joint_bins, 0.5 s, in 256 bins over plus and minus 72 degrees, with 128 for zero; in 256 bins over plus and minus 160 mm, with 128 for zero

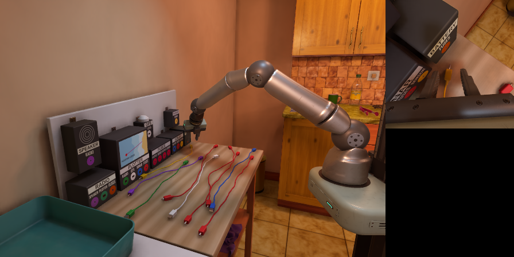R joints 12 51 -30 77 6 33 38, 614 -419 55, 16 -47 -87, -94 -33 0, 40. Torso joints 503. Base. Camera 569 856 454, 3 -96 -26, -100 -3 -1

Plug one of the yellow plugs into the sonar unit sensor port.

127 134 127 129 129 123 132 93 128 128 128 128
